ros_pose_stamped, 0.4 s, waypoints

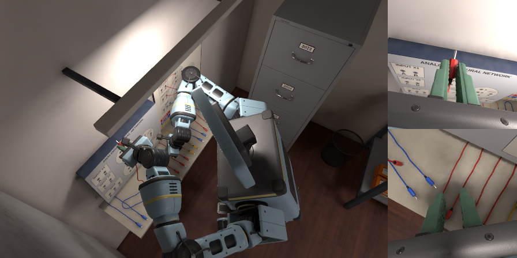R 448 -140 167, 44 7 -90, 14 -99 0, 22. L 574 -2 505, 73 -48 -49, -55 -84 0, 11. Base. Camera 290 449 1346, 1 -54 -84, -100 -3 1
right_pose: {position: {x: 0.4484, y: -0.1399, z: 0.1668}, orientation: {x: -0.972, y: -0.069, z: -0.226, w: 0.018}}
right_gripper: {position: 0.0220}
left_pose: {position: {x: 0.5739, y: -0.0024, z: 0.5054}, orientation: {x: 0.827, y: -0.245, z: 0.485, w: 0.144}}
left_gripper: {position: 0.0115}
base: {forward: 0.0000, left: 0.0000, turn_left: 0.000}

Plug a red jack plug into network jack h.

right_pose: {position: {x: 0.4429, y: -0.1425, z: 0.1677}, orientation: {x: -0.974, y: -0.070, z: -0.216, w: 0.016}}
left_pose: {position: {x: 0.5790, y: -0.0171, z: 0.5136}, orientation: {x: 0.834, y: -0.209, z: 0.496, w: 0.121}}
left_gripper: {position: 0.0000}
base: {forward: -0.0001, left: 0.0000, turn_left: 0.000}
